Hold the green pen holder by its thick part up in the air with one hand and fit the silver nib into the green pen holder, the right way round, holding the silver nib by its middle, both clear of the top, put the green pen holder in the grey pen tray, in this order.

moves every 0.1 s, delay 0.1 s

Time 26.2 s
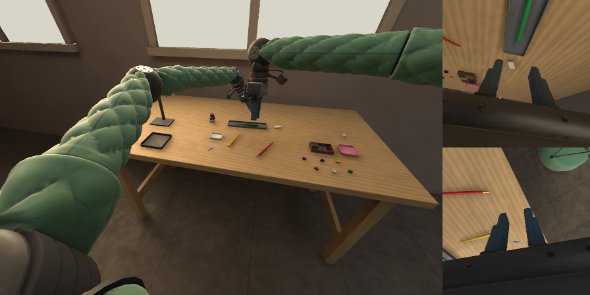C537 R530576400499597477454479414024e617512320 L544606486553585491517500599040e434540393

hold
hold
hold
L500497498
hold
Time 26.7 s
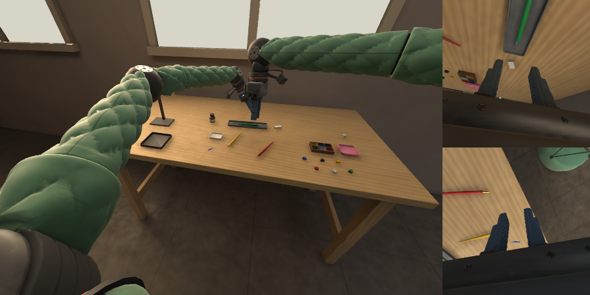C537 R530576400499597477454479414024e617512320 L544606486553585491517500599040e434540392

hold
L500498498
hold
hold
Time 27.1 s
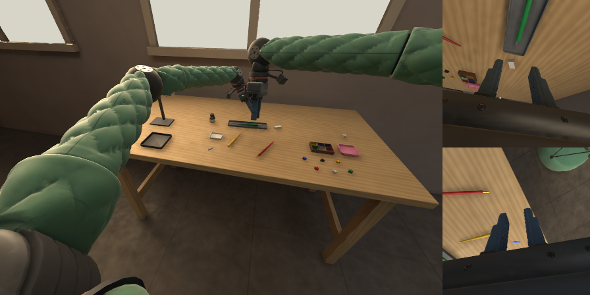C537 R530576400499597477454479414024e617512320 L544606485553585491517500599040e434540392

hold
hold
hold
hold
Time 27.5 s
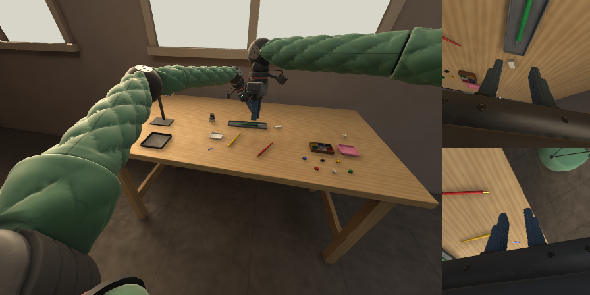C537 R530576400499597477454479414024e617512320 L544605485553585491517500599040e434540392

done
